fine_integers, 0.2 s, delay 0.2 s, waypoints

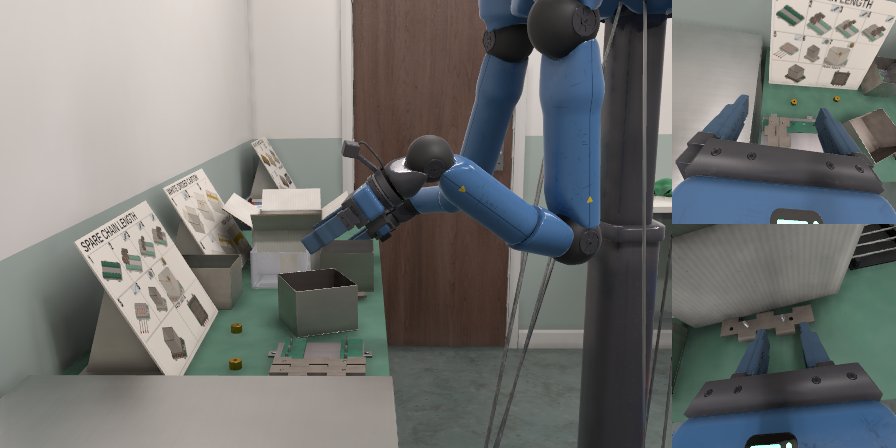R 444 -624 43, 82 -1 -57, -1 -100 0, 44. L 485 287 266, 81 -9 -57, -11 -99 0, 94. Base. Camera 409 1424 512, 4 -98 -19, -100 -4 -1
44422,-62392,4293,27792,-122,14440,4428,48497,28744,26572,27387,-1465,14235,9400,0,0,0

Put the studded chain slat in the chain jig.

46706,-62404,2490,27795,-136,14434,4428,48510,28726,26572,27382,-1612,14174,9400,-30,-29,-7
